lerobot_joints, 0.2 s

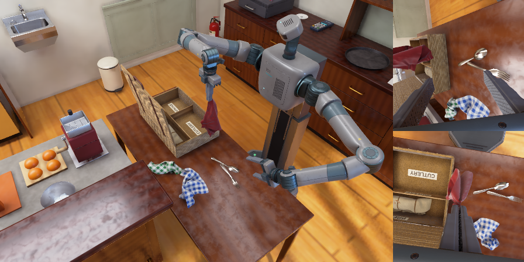R joints 111 30 -83 109 113 -100 81, 512 -107 409, 0 -1 -100, 0 100 -1, 2. L joints 86 73 -104 107 -36 54 -171, 505 268 199, -3 -83 -55, -7 55 -83, 93. Torso joints 785. Base. Camera 1255 864 1403, -39 -58 -71, -82 57 -1
{"right_j1.pos": 110.6, "right_j2.pos": 30.5, "right_j3.pos": -83.3, "right_j4.pos": 109.0, "right_j5.pos": 112.7, "right_j6.pos": -100.2, "right_j7.pos": 81.4, "right_grip.pos": 1, "left_j1.pos": 86.4, "left_j2.pos": 72.8, "left_j3.pos": -104.0, "left_j4.pos": 106.7, "left_j5.pos": -36.2, "left_j6.pos": 53.7, "left_j7.pos": -171.3, "left_grip.pos": 73, "t1.pos": 784.7, "forward.pos": 0.0, "left.pos": 0.0, "turn_left.pos": 0.0}

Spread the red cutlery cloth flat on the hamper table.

{"right_j1.pos": 112.0, "right_j2.pos": 25.8, "right_j3.pos": -82.8, "right_j4.pos": 105.9, "right_j5.pos": 114.0, "right_j6.pos": -100.3, "right_j7.pos": 83.2, "right_grip.pos": 0, "left_j1.pos": 73.8, "left_j2.pos": 71.5, "left_j3.pos": -92.2, "left_j4.pos": 104.3, "left_j5.pos": -31.7, "left_j6.pos": 55.2, "left_j7.pos": -173.5, "left_grip.pos": 73, "t1.pos": 785.1, "forward.pos": 0.0, "left.pos": 0.1, "turn_left.pos": 0.0}
